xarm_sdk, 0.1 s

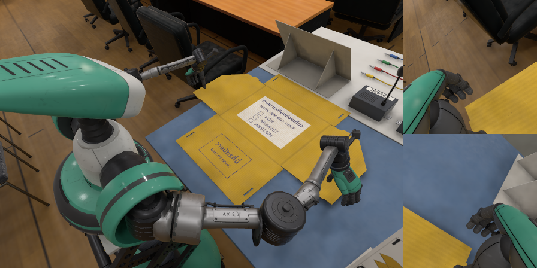R 614 -407 78, 3 16 -99, 1 -99 -16, 62, tips 15 8 125, 21 85 125, 4 85 125, -12 86 122, -28 88 109. L 606 415 75, 5 -15 -99, 0 -99 15, 62, tips 15 -8 125, 21 -86 125, 4 -85 125, -12 -86 122, -26 -84 111. Base. Camera 66 -498 909, 31 57 -76, 80 -59 -12
right.set_servo_cartesian([614.4, -406.9, 77.9, -170.8, -2.0, 0.2])
right.set_gripper_position(548)
right.move_thumb(14.6, 8.0, 124.6)
right.move_index(21.1, 84.7, 125.2)
right.move_middle(4.1, 85.1, 125.1)
right.move_ring(-12.4, 86.1, 121.7)
right.move_little(-27.6, 88.1, 109.3)
left.set_servo_cartesian([606.1, 414.9, 75.3, 171.2, -2.7, 0.5])
left.set_gripper_position(550)
left.move_thumb(15.1, -8.3, 124.5)
left.move_index(21.1, -85.6, 125.2)
left.move_middle(3.8, -85.2, 125.2)
left.move_ring(-12.5, -85.8, 121.5)
left.move_little(-26.5, -83.7, 110.6)
base.move(0.0, 0.0, 0.0)

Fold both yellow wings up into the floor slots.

right.set_servo_cartesian([615.3, -408.7, 76.5, -169.5, -2.9, 0.1])
right.set_gripper_position(551)
right.move_thumb(14.7, 7.9, 124.6)
right.move_index(21.1, 84.9, 125.2)
right.move_middle(4.2, 84.5, 124.9)
right.move_ring(-12.4, 86.0, 121.7)
right.move_little(-27.5, 88.1, 109.6)
left.set_servo_cartesian([606.1, 416.8, 73.0, 170.2, -3.7, 0.1])
left.set_gripper_position(549)
left.move_thumb(15.2, -8.6, 124.5)
left.move_index(21.1, -84.7, 124.9)
left.move_middle(3.8, -85.3, 125.6)
left.move_ring(-12.4, -85.5, 121.6)
left.move_little(-27.4, -87.4, 108.9)
base.move(-0.1, -0.1, 0.0)
